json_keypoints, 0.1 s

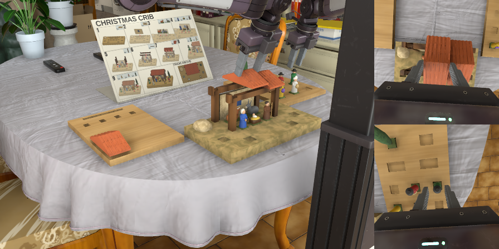R 396 -387 864, 26 0 -97, -2 -100 0, 35. L 242 -2 951, 37 0 -93, -1 -100 0, 57. Base. Camera -487 718 1252, 74 -52 -42, -58 -81 -2
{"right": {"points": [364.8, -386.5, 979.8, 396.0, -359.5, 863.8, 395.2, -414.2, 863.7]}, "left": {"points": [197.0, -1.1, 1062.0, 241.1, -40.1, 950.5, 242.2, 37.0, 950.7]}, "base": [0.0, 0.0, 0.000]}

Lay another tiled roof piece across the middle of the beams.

{"right": {"points": [364.9, -386.6, 979.7, 396.1, -359.7, 863.7, 395.2, -414.3, 863.7]}, "left": {"points": [196.3, -3.0, 1056.5, 240.5, -37.2, 945.1, 241.5, 30.1, 945.2]}, "base": [-0.2, 0.0, 0.000]}
